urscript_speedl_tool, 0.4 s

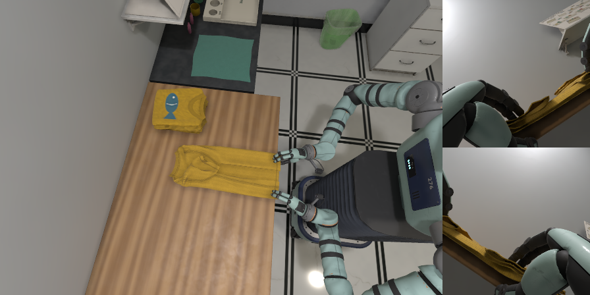R 230 904 283, -83 51 -23, -54 -84 7, 30, tips 13 18 104, 18 61 105, 4 61 105. L 213 904 150, -73 51 45, 53 84 -8, 30, tips 13 -18 104, 18 -61 105, 4 -61 105. Base. Camera 901, 0 93 36, 100 0 0

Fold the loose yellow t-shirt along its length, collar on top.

speedl(in_tool([0.004, -0.004, -0.010, 0.00, 0.00, 0.00]), a=5) # right
rq_move(160) # right
set_thumb([0.000, 0.000, 0.000]) # right
set_index([0.000, 0.000, 0.000]) # right
set_middle([0.000, 0.000, 0.000]) # right
speedl(in_tool([0.003, 0.005, -0.009, 0.00, 0.00, 0.00]), a=5) # left
rq_move(157) # left
set_thumb([0.000, 0.000, 0.000]) # left
set_index([0.000, 0.000, 0.000]) # left
set_middle([0.000, 0.000, 0.000]) # left
set_base([0.000, 0.000, 0.000])
